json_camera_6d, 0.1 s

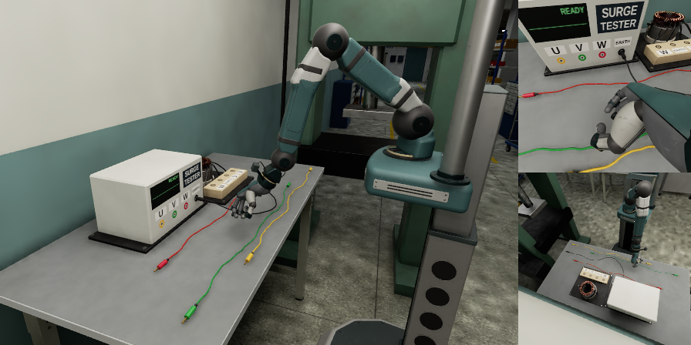R -63 150 1052, -29 92 -28, -59 6 81, 14, tips 17 27 106, 17 68 107, 6 44 74. Base. Camera 572, 2 -94 -34
{"arm": {"position": [-0.063, 0.150, 1.052], "rotation": [-0.757, -0.397, -0.519, -0.587, 0.063, 0.807], "gripper": 0.014, "thumb": [0.017, 0.027, 0.106], "index": [0.017, 0.068, 0.107], "middle": [0.006, 0.044, 0.074]}, "base": [0.000, 0.000, 0.000]}

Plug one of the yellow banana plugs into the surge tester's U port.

{"arm": {"position": [-0.049, 0.162, 1.029], "rotation": [-0.674, -0.346, -0.653, -0.701, 0.021, 0.713], "gripper": 0.014, "thumb": [0.017, 0.027, 0.106], "index": [0.017, 0.068, 0.107], "middle": [0.006, 0.044, 0.074]}, "base": [0.000, 0.000, 0.000]}
